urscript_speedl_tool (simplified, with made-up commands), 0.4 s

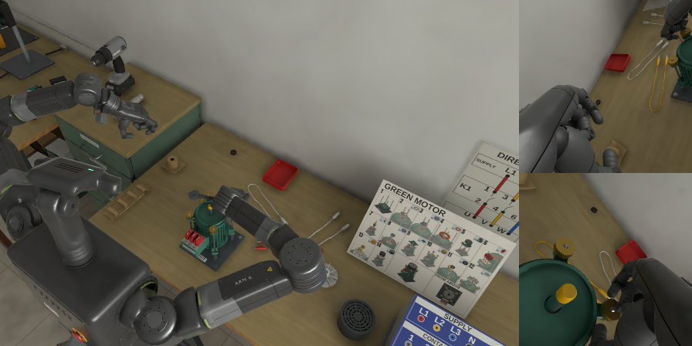R -38 1053 756, 0 100 0, 20 0 98, 23, tips 18 20 107, 17 72 108, 7 44 74, -10 40 66, -21 39 60. L -333 874 908, 0 100 1, -94 1 -35, 20, tips 17 -22 106, 17 -72 108, 6 -43 74, -10 -40 66, -22 -39 60. Base. Camera 1225, 4 75 66, 100 -5 0

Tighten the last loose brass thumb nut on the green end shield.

right: speedl(in_tool([-0.003, 0.000, 0.000, 0.00, 0.00, -1.32]), a=5)
right: rq_move(200)
right: set_thumb([-0.004, 0.003, 0.000])
right: set_index([0.000, 0.000, 0.000])
right: set_middle([0.000, 0.000, 0.000])
right: set_ring([0.000, 0.000, 0.000])
right: set_little([0.000, 0.000, 0.000])
left: speedl(in_tool([0.001, -0.001, 0.000, 0.00, 0.00, 0.00]), a=5)
left: rq_move(201)
left: set_thumb([0.000, 0.000, 0.000])
left: set_index([0.000, 0.000, 0.000])
left: set_middle([0.000, 0.000, 0.000])
left: set_ring([0.000, 0.000, 0.000])
left: set_little([0.000, 0.000, 0.000])
set_base([0.000, 0.000, 0.000])
